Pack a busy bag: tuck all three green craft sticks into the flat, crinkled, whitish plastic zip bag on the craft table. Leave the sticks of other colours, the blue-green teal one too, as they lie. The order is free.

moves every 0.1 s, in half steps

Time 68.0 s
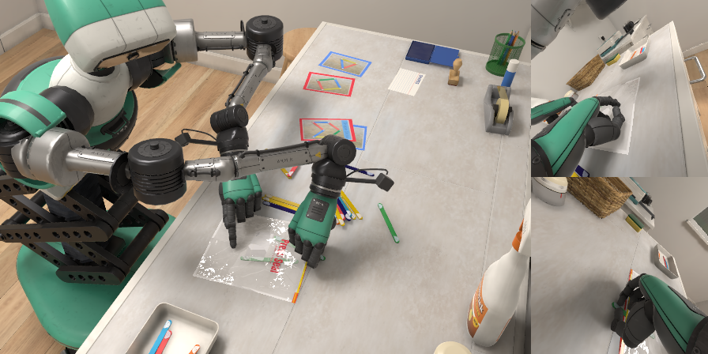C543 R529709418500600501460500408000t518536606i519555608m507544567r490542559l478541554e456660425 L490710439505597476478524594000t532422594i529390621m506460564r490462558l478462555e502665556

Rt500500499i500499500
R500496500t500499500i500501500
R500496500t500498500i500502500
R500494500t500497501i500503500 Li500503500
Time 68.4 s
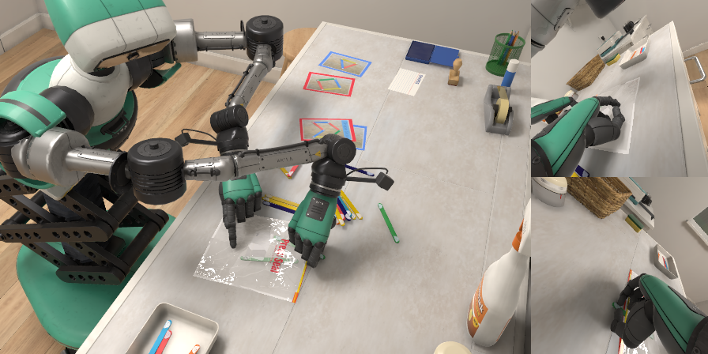C543 R529708418500600501460500408001t518534606i519556608m507544567r490542559l478541554e456660424 L490710439505597476478524594000t532422594i529390621m506460564r490462558l478462555e502665556

R500492500t500496500i500504500
R502488500t500492502i499510500m500500503r500499503l500499502
R504484499500496500500t499491501i498511500m500500505r500499505l500499504
R506484499504476503500m500500506
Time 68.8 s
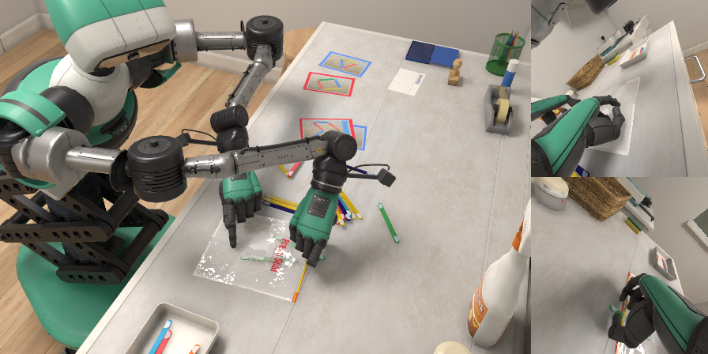C543 R530706418500600501463501407015t517525607i518567608m507544571r490541563l478540557e456659425 L490710439505597476478524594000t532422594i529391621m506460564r490462558l478462555e502665556

R507488497507452505500t500497499i499504500r500499503l501499503 Li500502502
R507490495511438508500t500500499r500500502l501499502e474478449
R507492495511434508500m500500501l501500501e472478449 Li500504502
R507492497511432508500r500500501l500500501 Li500503501
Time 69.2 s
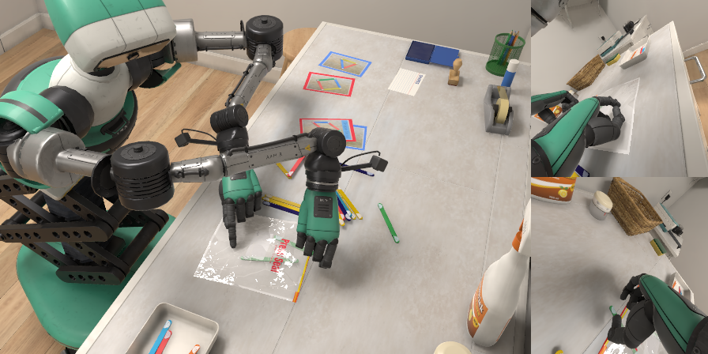C543 R531704417492600506506506400017t517525606i517569608m507544573r490541565l479539559e452655416 L490710439505597476478525594000t532422594i529390622m506460564r490462558l478462555e502665556

R505496497513432508500
R505494497513432506500
R505496497513432506500
R504498499511432508500e474502465
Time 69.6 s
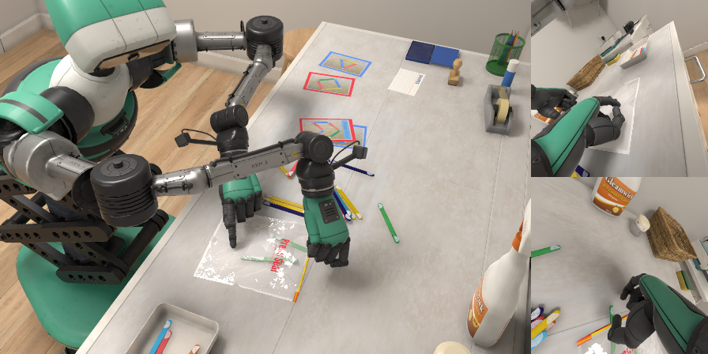C543 R532703417483598509552516416017t517525606i517569608m507544574r490540566l478539560e446655407 L490710439505597476478524594000t532422594i529390621m506460564r490462558l478462555e502665556

R502502498511434508500
R502502498511438506500
R500504498511444506500
R500504500509450506500e490504486
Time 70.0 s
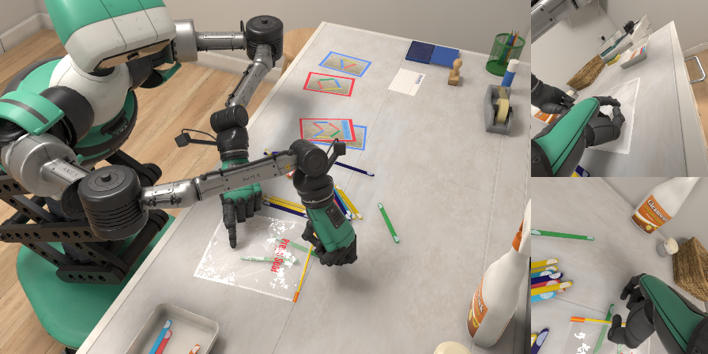C543 R532704417474596506581525447017t517525606i517569608m507544574r490540566l478539560e443656401 L490710439505597476478524594000t532422594i529390621m506460564r490462558l478462555e502665556

R500502500507458505500
R500500498504476503500
R498500498502492500500
hold
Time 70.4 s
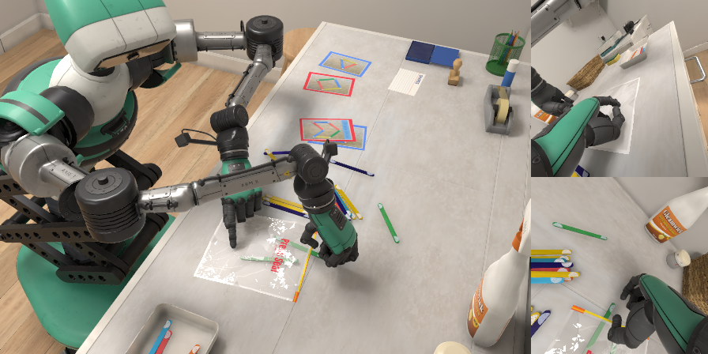C543 R532704417472596504588528461017t517525606i517569608m507544574r490540566l478539560e442657400 L490710439505597476478524594000t532422594i529390621m506460564r490462558l478462555e502665556

hold
Li499502501
Rt496498505
Rt491495510
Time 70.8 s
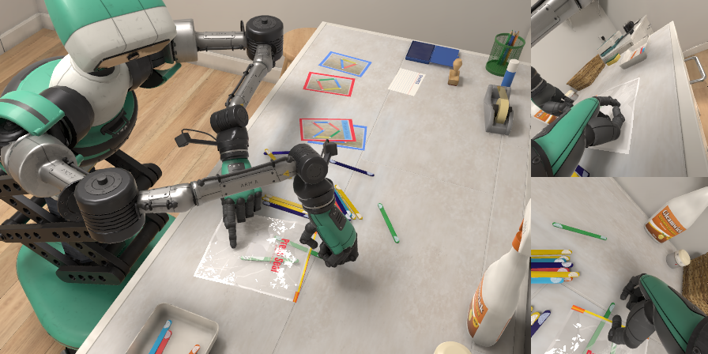C543 R532704417472596505588528461018t515523609i517569608m507544574r490540566l478539560e441657400 L490710439505597476478524594000t532422594i529390621m506460564r490462558l478462555e502665556

Rt490488509
Rt491480507
Rt493477504
Rt495478502
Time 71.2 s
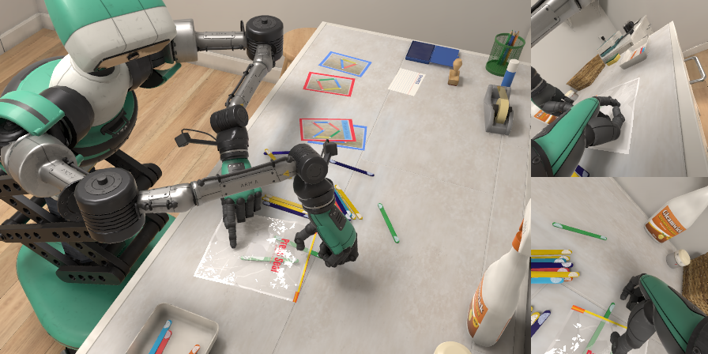C543 R532704417472596505588528460041t504501619i517569608m507544574r490540566l478539560e441657400 L490710439505597476478524594000t532422594i528390621m506460564r490462558l478462555e502665556

Rt496479498 Li500503500
Rt497483497
Rt498487497
Rt499491498
